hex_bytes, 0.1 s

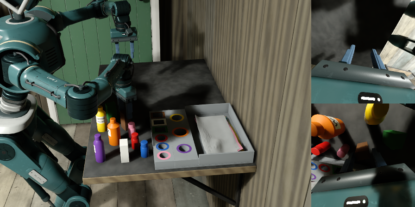R -138 716 1180, -1 100 0, -55 0 84, 52. L -151 603 1474, 0 100 0, -99 0 -15, 49. Base. Camera 1608, -2 50 87, 100 3 0

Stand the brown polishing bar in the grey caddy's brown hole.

80280184B8008008008668008008008008008008EA800800800
